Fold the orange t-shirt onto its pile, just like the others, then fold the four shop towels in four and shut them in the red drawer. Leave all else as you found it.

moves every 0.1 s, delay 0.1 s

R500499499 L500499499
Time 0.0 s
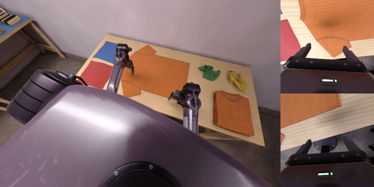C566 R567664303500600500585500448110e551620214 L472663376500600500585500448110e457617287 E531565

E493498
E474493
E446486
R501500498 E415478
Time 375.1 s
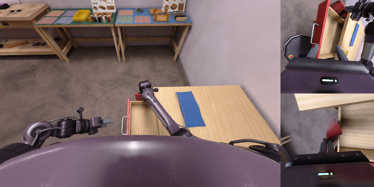C558 R507674351500596529503529404004e550620256 L454644285561574529573434515060e397589193 E500558

R498507482505500501500
R498507481505500500500e515504486
R499507481505500500500e517503488
R499507482505500500500
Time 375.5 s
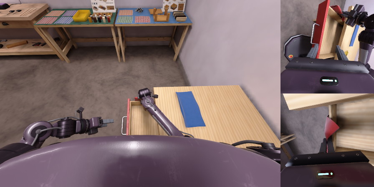C558 R506678343499593536503536407004e555622248 L454644285561574529573434516060e397589193 E500558

R498507482505500500500
R498506483505500501500
R499504488
R500500496501500500500
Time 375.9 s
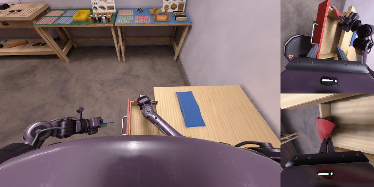C558 R505681336499590543502543410004e561622243 L454644285561574529573434515060e397589193 E500558

hold
hold
R501500499
hold
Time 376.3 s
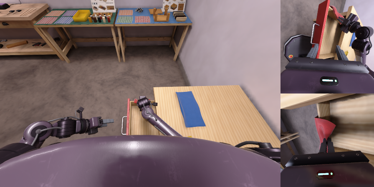C558 R505681335499590544503544410004e562622243 L454644285561574529573434516060e397589193 E500558

hold
R501499499
hold
hold
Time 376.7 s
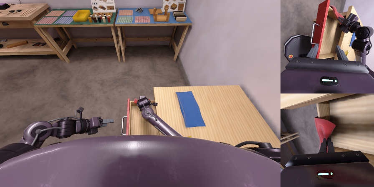C558 R505681335499590544503544410004e562623243 L454644285561574529573434515060e397589193 E500558

hold
hold
hold
hold
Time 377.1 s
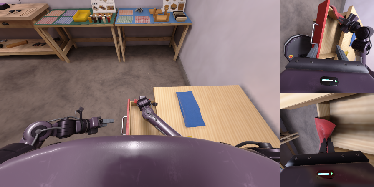C558 R505681335499590544503544410004e562622243 L454644285561574529573434515060e397589193 E500558

hold
hold
hold
R501504493502500500500
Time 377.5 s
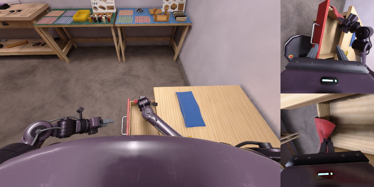C558 R505681335499590544503544410004e562622243 L454644285561574529573434515060e397589193 E500558

R502509486503500500500
R503510483504500500500
R503509484504500500500
R502510484504500501500
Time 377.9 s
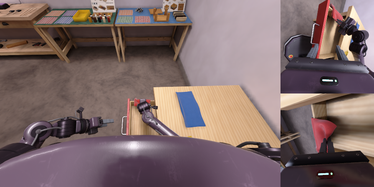C558 R505684331499588547503547412004e565622240 L454644285561574529573434515060e397589193 E500558

R502511485504500501500
R502511484504500500500e508499494
R502510484504500500500e508498495
R502511484503500500500e505499494
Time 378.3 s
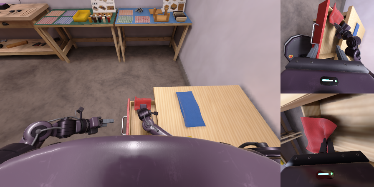C558 R506689324498585552502552415004e568622236 L454644285561574529573434515060e397589193 E500558

R502512485503500500500
R502512485503500500500
R502512485503500500500
R502512485503500500500
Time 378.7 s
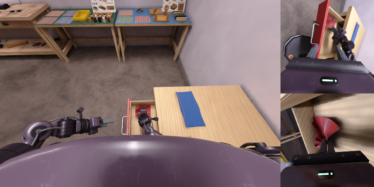C558 R506694318498583556502556417004e570622232 L454644285561574529573434516060e397589193 E500558

R502512485503500500500
R501511485503500501500
R501510483
R502510483502500500500
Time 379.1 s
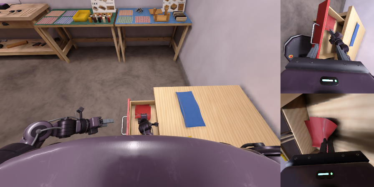C558 R507700311498580559502560420004e570622229 L454644285561574529573434515060e397589193 E500558

R501509485503500500500e500500496
R500505490e500500499
R501501497
hold
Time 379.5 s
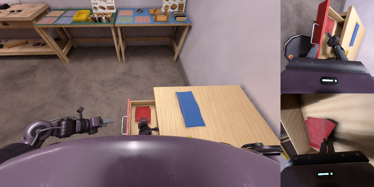C558 R507703306498579562502562421004e570621227 L454644285561574529573434515060e397589193 E500558

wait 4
R501500500
hold
hold
hold
R500500499500500500516
R500501499
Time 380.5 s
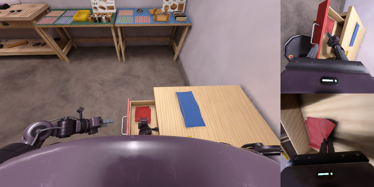C558 R507704306498579562502562421004e570621227 L454644285561574529573434515060e397589193 E500558

R501502499
hold
R501500498
hold
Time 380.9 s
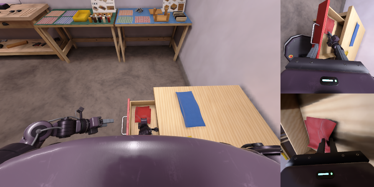C558 R507704306498579562502562421019e570622227 L454644285561574529573434516060e397589193 E500558

R501499498
R501497497
R501493494
R501489491
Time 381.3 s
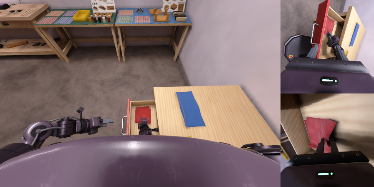C558 R507704305498579562502562421020e570621226 L454644285561574529573434516060e397589193 E500558

R501485488
R502482487500500500520
R503475491499500500500e510497496
R504469496498500500500e511497499
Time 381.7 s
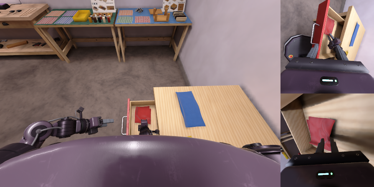C558 R507698300498579562502562421020e573620223 L454644285561574529573434515060e397589193 E500558

R506464501497500500500e510497501
R506461505497501500540e508498504
R507460508497501500500e505500507
R509460509496500499500e504500509
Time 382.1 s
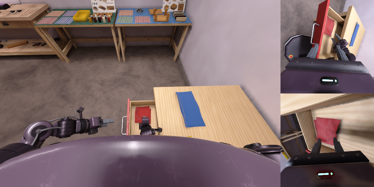C558 R509682300498581558502558419048e578619223 L454644285561574529573434515060e397589193 E500558

R513460513496500499500e504500513
R516460516497500500500e504500518
R518460518497500500500e503501527
R520462518496500499500e502500537
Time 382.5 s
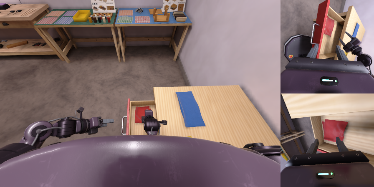C558 R514665306498584554502554416060e580619229 L454644285561574529573434515060e397589193 E500558

R526471516496500500500e512494528
R532481513497501500500e519492503
R536489510497501500500e506498468
R537494508497500500500e483504445
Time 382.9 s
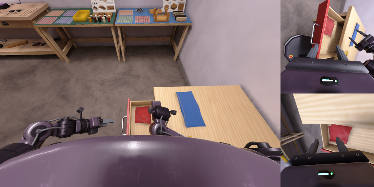C558 R525651313498587549502549413060e586617237 L454644285561574529573434516060e397589193 E500558

R541497507497500499500e462506443
R545497508497500499500e448505454
R547497509497500499500
R548498509497501499500
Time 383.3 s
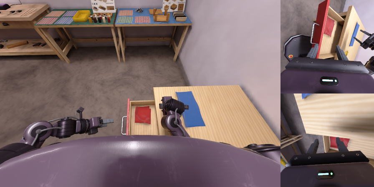C558 R542649317498590544503544410060e570619215 L454644285561574529573434515060e397589193 E500558

R538499507498501500500
R519500503499500500500
hold
hold
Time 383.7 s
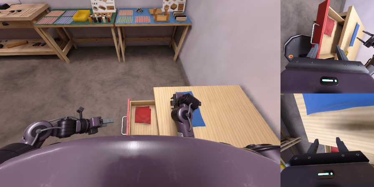C558 R557649319498591541503541409060e554620213 L454644285561574529573434516060e397589193 E500558

hold
R518504501497500500500
R536509502494500500500
R543512502493500500500
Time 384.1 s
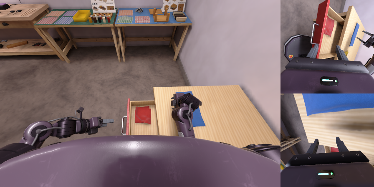C558 R558649319499592540503540409060e554621215 L454644285561574529573434515060e397589193 E500558

R543512502493500500500
R543511502494500500500
R543510501494501500500
R543510501493500499500
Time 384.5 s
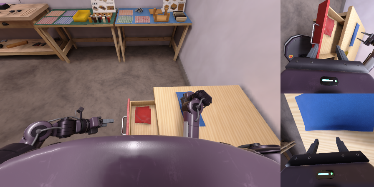C558 R579655321499596529503529404060e548622225 L454644285561574529573434516060e397589193 E500558

R541511502493500499500
R531516502491500499500
R520520502489500499500
R516522501488500499500
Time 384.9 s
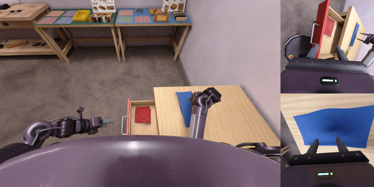C558 R595661322499598518503518402060e555623236 L454644285561574529573434515060e396589193 E500558

R513522500488500500500
R509517500492500500500
R505512500496500499500
R502510499
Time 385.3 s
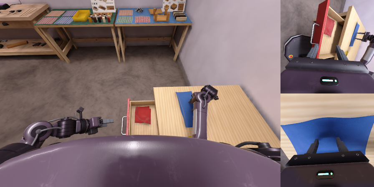C558 R601670322499600501503501400060e564622242 L454644285561574529574434516060e396589193 E500558

R500508499
hold
R500501499
hold
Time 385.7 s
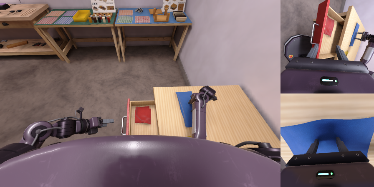C558 R601673322500600500503500400060e564622243 L454644285561574529573434515060e397589193 E500558

hold
R500501499500500501490
R500501499500500501490
R500501499500501500490
hold
